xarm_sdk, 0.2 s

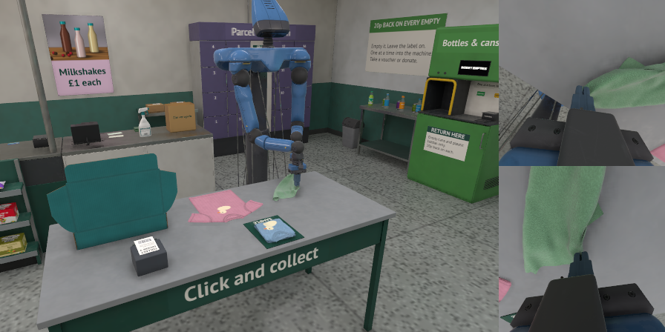R 478 -45 66, 2 0 -100, 18 98 1, 2. L 309 65 70, 8 -1 -100, 51 -86 5, 1. Base. Camera 1965 -1092 830, -84 42 -34, 44 90 -1
right.set_servo_cartesian([478.0, -45.2, 65.8, 179.6, 1.3, 169.5])
right.set_gripper_position(19)
left.set_servo_cartesian([308.6, 65.4, 70.4, 177.3, -3.6, 31.1])
left.set_gripper_position(10)
base.move(0.0, 0.0, 0.0)

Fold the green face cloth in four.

right.set_servo_cartesian([480.9, -51.2, 88.5, 179.4, 2.2, 166.0])
right.set_gripper_position(0)
left.set_servo_cartesian([315.7, 69.3, 91.1, 178.0, -4.5, 24.6])
left.set_gripper_position(11)
base.move(0.0, -0.1, 0.0)
